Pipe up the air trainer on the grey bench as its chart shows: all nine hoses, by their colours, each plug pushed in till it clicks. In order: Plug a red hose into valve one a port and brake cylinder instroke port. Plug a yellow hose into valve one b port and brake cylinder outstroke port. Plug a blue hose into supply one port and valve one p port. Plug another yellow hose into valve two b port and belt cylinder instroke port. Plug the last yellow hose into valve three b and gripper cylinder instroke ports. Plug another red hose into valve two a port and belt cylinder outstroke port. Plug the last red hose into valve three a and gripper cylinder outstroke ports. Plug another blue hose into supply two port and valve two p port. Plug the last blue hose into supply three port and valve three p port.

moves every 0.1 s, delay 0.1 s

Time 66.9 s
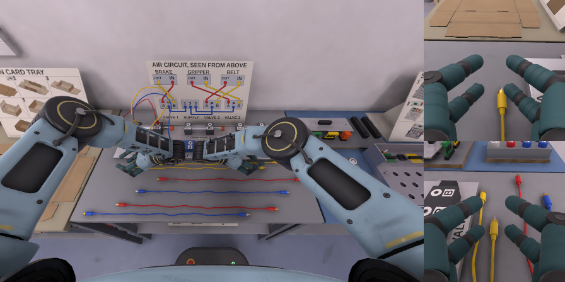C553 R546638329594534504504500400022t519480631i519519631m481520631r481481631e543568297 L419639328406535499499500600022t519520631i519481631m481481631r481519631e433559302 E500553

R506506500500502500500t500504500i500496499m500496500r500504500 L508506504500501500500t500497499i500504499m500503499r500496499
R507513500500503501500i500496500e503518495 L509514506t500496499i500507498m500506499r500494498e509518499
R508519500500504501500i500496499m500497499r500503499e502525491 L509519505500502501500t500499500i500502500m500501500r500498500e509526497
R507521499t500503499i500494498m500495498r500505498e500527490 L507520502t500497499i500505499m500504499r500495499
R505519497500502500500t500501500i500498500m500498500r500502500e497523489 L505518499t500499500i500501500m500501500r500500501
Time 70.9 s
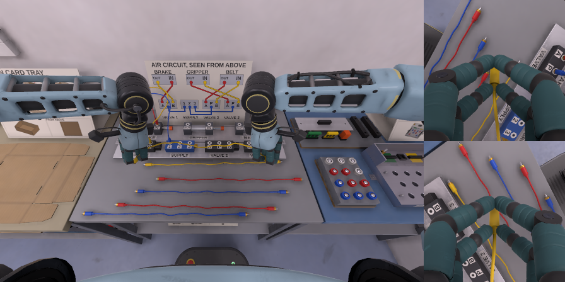C553 R544603313529595489446507416000t519494630i519507630m481510631r481490631e595536292 L445603314469595491446491584000t519506631i519493631m481491631r481509632e396534284 E500553

R513485495509534522500 L553485494509466478500e500497499
R514489505508534521500 L559489500507465478500e507497506
R514493519506534520500i500496499 L564493507506465479500
R515497537506531518500 L569497517507469480500
R516500553508526515500 L572501526509474483500
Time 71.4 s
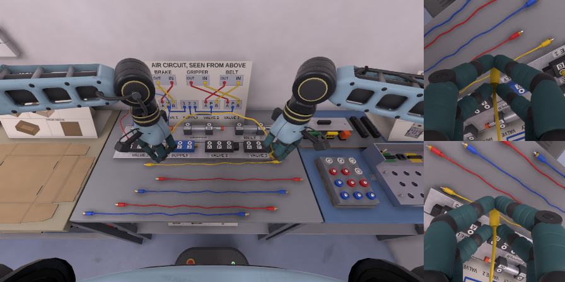C553 R548599315496600495414494450000t519494630i519507630m481510631r481490631e613539277 L467599314501600495413503550000t519506631i519493631m481491631r481509632e397533285 E500553

R518502566511517510500 L572505533511483488500
R520502574514509506500 L569509536513490492500
R520502579516503502500 L566515539515496495500
R518504581517501500500e482503521 L563522541517499497500e559506525
R515511580518500499500e479505524 L560530542518500498500e561510521
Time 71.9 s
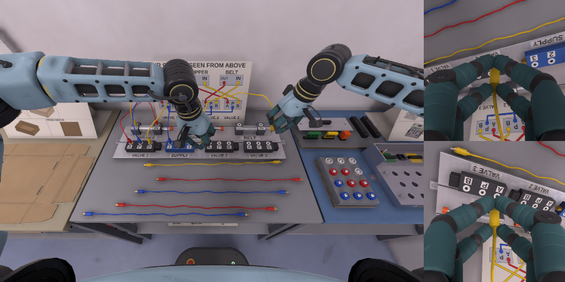C553 R555599343484598511407488466000t519494630i519507631m481510631r481490631e613542276 L495602328513599511406508533000t519506631i519493631m481491631r481509632e414534296 E500553

R513522576519500499500e478510524 L556536543519500499500
R512537568519500499500e480518521 L551543544519500499500
R510550556519500499500e483523518 L545548542518500499500
R506557536515500499500 L532549533514501498500
R502557518 L518546523510501498500
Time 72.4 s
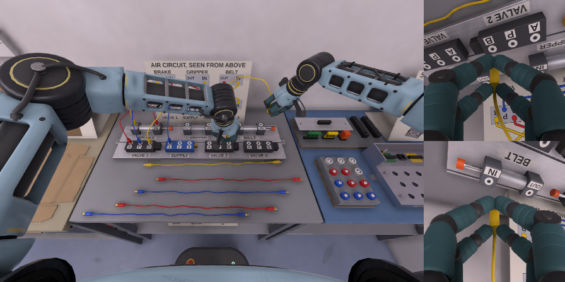C553 R561612371484593533406496465000t519494630i519507631m481510631r481490631e605547285 L516618346513593533406501534000t519506631i519493631m481491631r481509632e438540302 E500553

R499547506506499499500 L506536512
R497533500 L501525505504500499500
R497519498 L499514501
hold
R499503499
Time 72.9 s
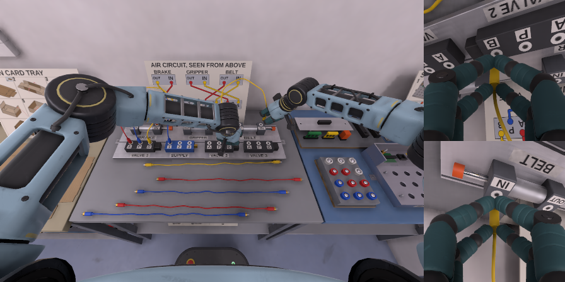C553 R561627375484591539407499464000t519494630i519507631m481510631r481490631e603554287 L519630350514591539406500535000t519506631i519493631m481491631r481509632e446549303 E500553

hold
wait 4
L499499499
R497499499 L498499499
hold
hold
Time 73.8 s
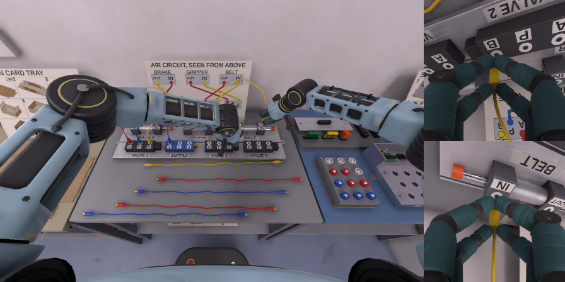C553 R561628375484591539407500464000t519494630i519507631m481510631r481490631e602555287 L519631351514591540406500535000t519506631i519493631m481491631r481509632e446549303 E500553

hold
hold
R499502498502500501500 L498501499498500501500
R498506497504500502500 L497503498496500503500
R498509497506500502500 L497505498494500504500
R498510497506500502500 L497506498494500504500
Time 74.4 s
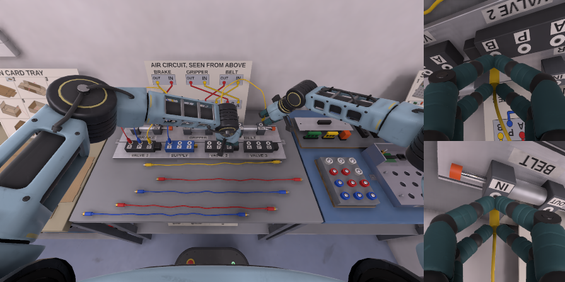C553 R561629375484590541407499464000t519494630i519507631m481510631r481490631e603555287 L518631351513592538406499535000t519506631i519493631m481491631r481509632e446550303 E500553

R498510497505500502500 L498507498
R498509497 L498507499
R499508498 L498506499499500500500
R499506499 L499506499
R499504499
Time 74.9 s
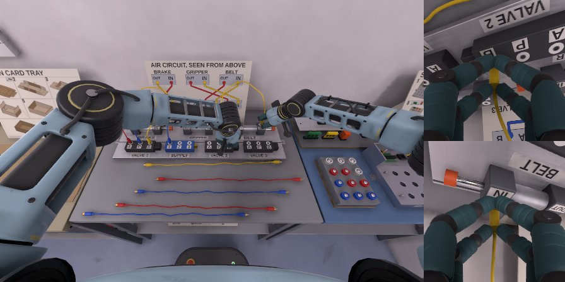C553 R560633374482587546407499464000t519494630i519507631m481510631r481490631e604558285 L518634350510594533406498535000t519506631i519493631m481491631r481509632e448552303 E500553

hold
hold
hold
R499503499 L499504499
R499505499 L498506499
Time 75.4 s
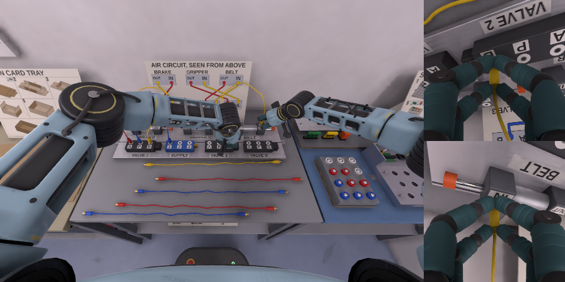C553 R560633375481587546407499464000t519494630i519507631m481510631r481491631e604558286 L518635351510594533406498535000t519506631i519493631m481491631r481509632e448552303 E500553

R499507499 L499508499
R499508499 L499509499
R499509500 L499510500
R500510500 L499511500
hold
